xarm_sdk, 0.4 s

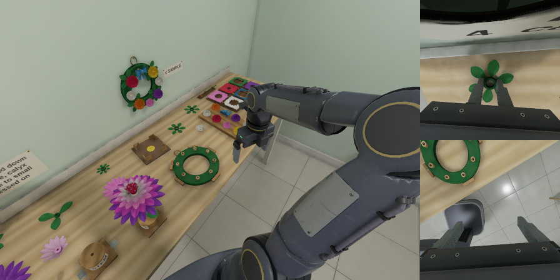R 351 -360 227, 0 0 -100, 0 -100 0, 110. L 564 554 18, 0 0 -100, 26 -96 0, 25. Base. Camera 44 -37 722, 62 -33 -72, -47 -88 0
right.set_servo_cartesian([351.3, -359.8, 226.6, -180.0, 0.1, 0.0])
right.set_gripper_position(850)
left.set_servo_cartesian([563.5, 553.9, 17.9, -179.8, -0.2, 15.3])
left.set_gripper_position(191)
base.move(0.0, 0.0, 0.0)

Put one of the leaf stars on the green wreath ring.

right.set_servo_cartesian([351.5, -359.6, 226.6, -180.0, 0.1, 0.0])
left.set_servo_cartesian([563.3, 554.1, 36.6, -179.8, -0.2, 15.3])
left.set_gripper_position(173)
